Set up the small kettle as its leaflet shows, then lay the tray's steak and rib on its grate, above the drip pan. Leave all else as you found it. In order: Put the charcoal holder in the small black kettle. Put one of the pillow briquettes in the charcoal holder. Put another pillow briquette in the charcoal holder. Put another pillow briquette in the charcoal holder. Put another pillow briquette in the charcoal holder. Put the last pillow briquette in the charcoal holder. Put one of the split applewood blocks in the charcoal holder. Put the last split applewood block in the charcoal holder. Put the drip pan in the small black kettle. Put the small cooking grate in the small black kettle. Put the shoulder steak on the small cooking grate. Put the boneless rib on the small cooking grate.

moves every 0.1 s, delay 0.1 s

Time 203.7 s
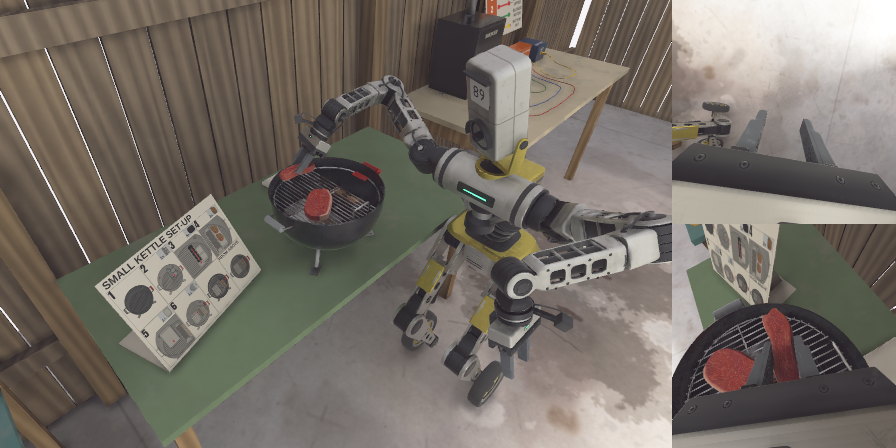C539 R467688536444577469451500587028e541651610 L595694373521595478428500430048e652635405

hold
R500500499
hold
hold
R500513500
R500525499
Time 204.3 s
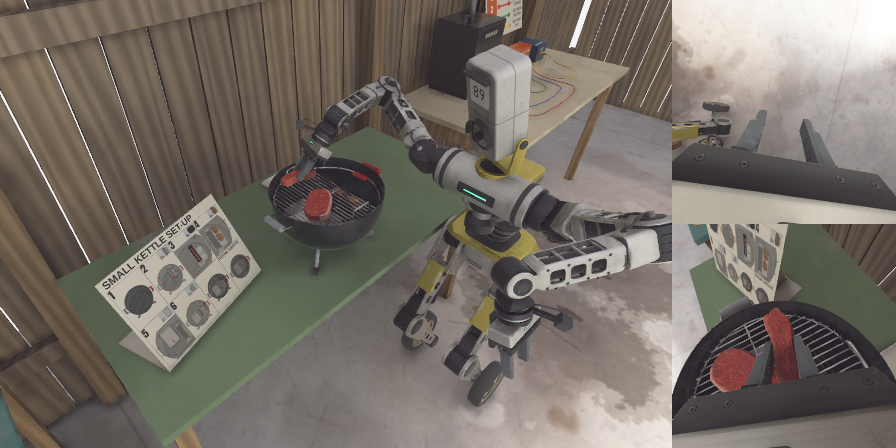C539 R468689533444577468451500587028e540651610 L595694373521595478428500430048e652635405

R501527499
R501524499
R501519500
R500515500
R500510500
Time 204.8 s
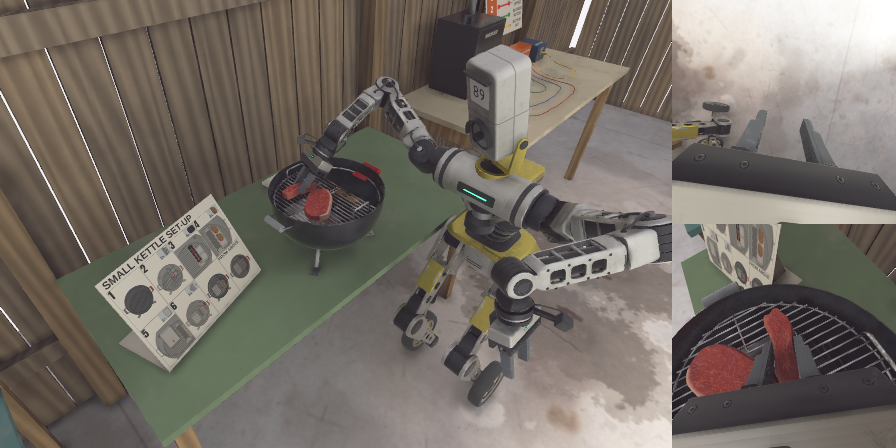C539 R468702533444577468451500587028e539651610 L595694373521595478428500430048e652635405

R500506500
hold
hold
R500502500500500500518
hold
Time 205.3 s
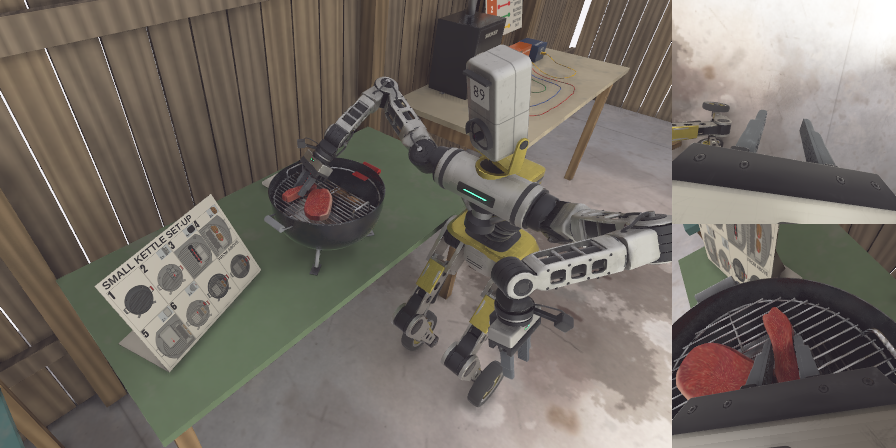C539 R468704533444577468451500587040e539651610 L595694373521595478428500430048e652635405

hold
hold
R500496500
R501481499
R502465497500499500500
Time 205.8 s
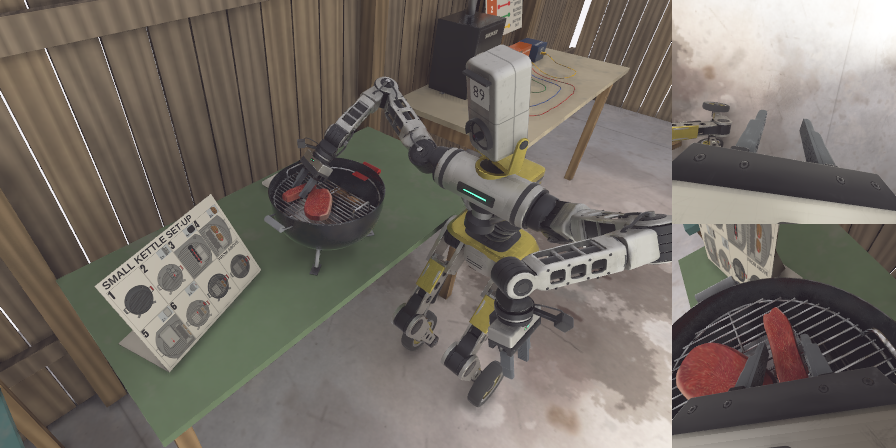C539 R468701533444577468451500587046e539651610 L595694373521595478428500430048e652635405

R509462488500496500500e497504500
R516467478500493500500
R523477467500489500500
R527485462500487500500
R518493475500491500500
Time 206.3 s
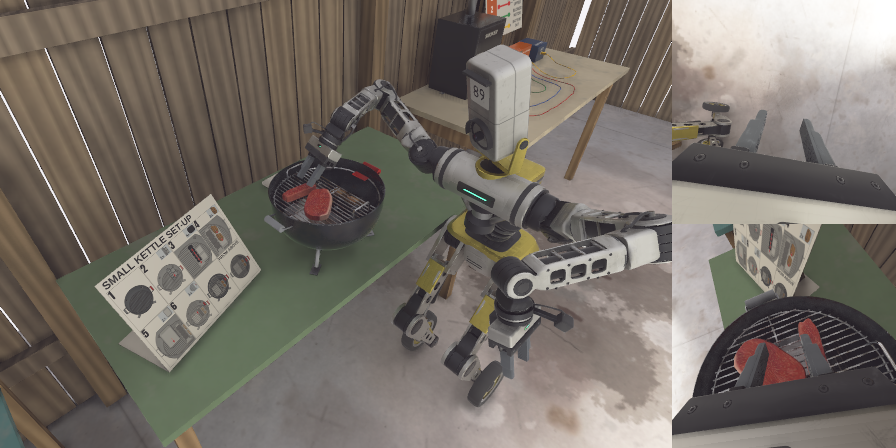C539 R478686520449577460438500578046e533654608 L595694373521595478428500430048e652635405

R506498491
R501500499
hold
R502500498500499500540
R511496484500495500540
R521493470500490500540
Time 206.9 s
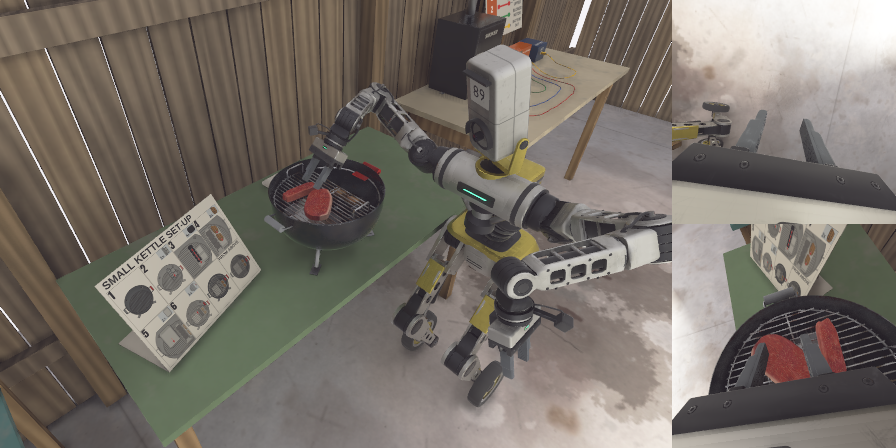C539 R481685517451577458435500576064e530656606 L595694373521595478428500430048e652635405

R525493465500489500531e471511483
R524495467500489500500e485488484
R525497466500489500500
R528497461500487500500
R532498456499485500500
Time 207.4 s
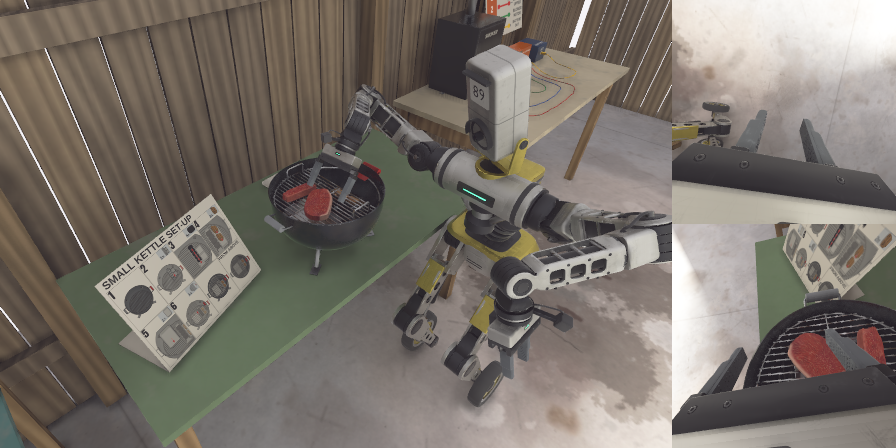C539 R495682498461577450420499561110e523646596 L595694373521595478428500430048e652635405

R534499454499485500500
R535499454499485500500
R534499455499484499500
R532499458499485499500
R524499467499489500500
